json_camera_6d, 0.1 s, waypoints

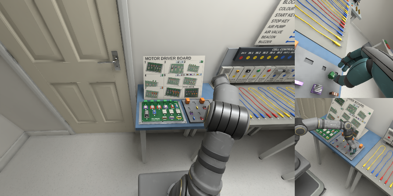R 460 71 644, 0 75 66, 96 18 -21, 18, tips 13 24 104, 20 55 105, 5 55 105. Base. Camera 550, 0 -74 -67
{"arm": {"position": [0.460, 0.071, 0.644], "rotation": [0.282, -0.636, 0.718, 0.959, 0.183, -0.215], "gripper": 0.018, "thumb": [0.013, 0.024, 0.104], "index": [0.020, 0.055, 0.105], "middle": [0.005, 0.055, 0.105]}, "base": [0.000, 0.000, 0.000]}

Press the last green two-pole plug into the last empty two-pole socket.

{"arm": {"position": [0.460, 0.075, 0.647], "rotation": [0.302, -0.637, 0.709, 0.953, 0.200, -0.226], "gripper": 0.018, "thumb": [0.013, 0.024, 0.104], "index": [0.020, 0.056, 0.105], "middle": [0.005, 0.054, 0.105]}, "base": [0.000, 0.000, 0.000]}
